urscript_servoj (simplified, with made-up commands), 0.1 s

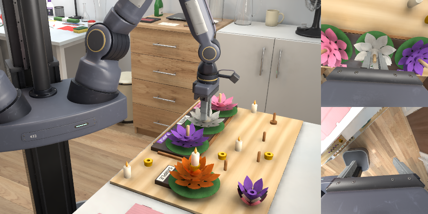R joints 9 8 -10 96 -19 70 -14, 395 -392 283, 0 0 -100, 0 -100 0, 110. L joints 30 22 -29 121 -2 22 -20, 243 464 62, 0 0 -100, 56 -83 0, 20. Torso joints 511. Base. Camera 1106 -193 585, -79 44 -42, 49 87 0
right: servoj([0.1574, 0.1460, -0.1799, 1.6746, -0.3239, 1.2230, -0.2377])
right: rq_move(0)
left: servoj([0.5159, 0.3904, -0.5065, 2.1149, -0.0344, 0.3911, -0.3405])
left: rq_move(209)
set_torso([0.511])
set_base([0.000, 0.000, 0.0000])

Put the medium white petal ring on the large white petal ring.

left: servoj([0.5163, 0.3907, -0.5087, 2.1142, -0.0300, 0.3919, -0.3337])
left: rq_move(174)
set_base([0.000, 0.000, 0.0001])
